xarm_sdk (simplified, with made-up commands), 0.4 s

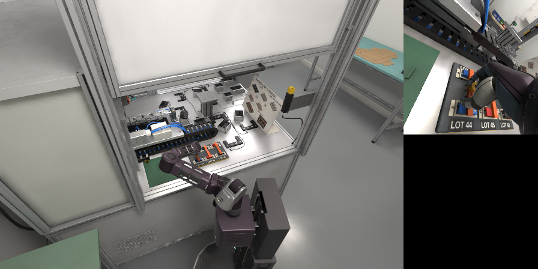R 225 -562 64, 1 0 -100, -3 -100 0, 19, tips 12 15 104, 15 57 105, 6 36 62, -8 34 56, -18 33 50. Base. Camera 200 480 1252, -2 -72 -69, -100 3 0
arm.set_servo_cartesian([224.9, -562.4, 63.9, -180.0, -0.3, -1.5])
arm.set_gripper_position(202)
arm.move_thumb(12.1, 14.9, 104.0)
arm.move_index(15.0, 56.8, 104.6)
arm.move_middle(5.5, 36.4, 62.4)
arm.move_ring(-8.4, 33.6, 55.6)
arm.move_little(-18.2, 32.5, 50.2)
base.move(0.0, 0.0, 0.0)

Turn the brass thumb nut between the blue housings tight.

arm.set_servo_cartesian([200.6, -558.0, 64.2, -180.2, -0.1, -2.1])
arm.set_gripper_position(270)
arm.move_thumb(12.2, 14.8, 104.0)
arm.move_index(12.0, 70.0, 105.2)
arm.move_middle(5.5, 36.4, 62.0)
arm.move_ring(-8.5, 33.6, 55.5)
arm.move_little(-18.0, 32.5, 50.2)
base.move(-0.1, -0.2, -0.1)
